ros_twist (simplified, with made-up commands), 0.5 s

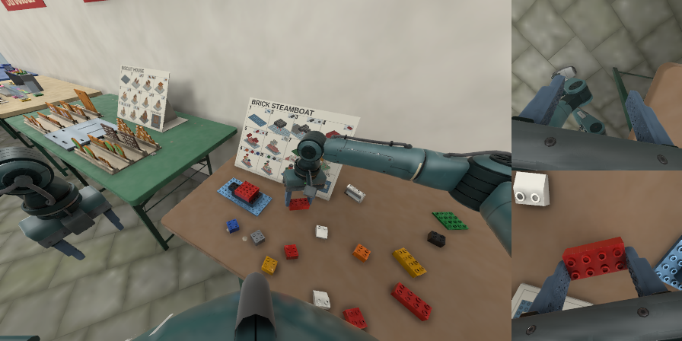R 475 -139 827, -1 1 -100, -10 99 1, 63. L 317 366 881, 0 0 -100, 85 -52 0, 73. Base. Head 0 40. Camera 114 0 1260, 77 0 -64, 0 -100 0

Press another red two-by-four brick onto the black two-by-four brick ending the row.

right_twist: {linear: {x: 0.049, y: 0.174, z: 0.020}, angular: {x: -0.01, y: 0.00, z: 1.34}}
right_gripper: {position: 0.053}
left_twist: {linear: {x: 0.000, y: 0.000, z: 0.000}, angular: {x: 0.00, y: 0.00, z: 0.00}}
left_gripper: {position: 0.073}
cmd_vel: {linear: {x: 0.000, y: 0.000}, angular: {z: 0.000}}
head: {pan: 0.00, tilt: 0.00}
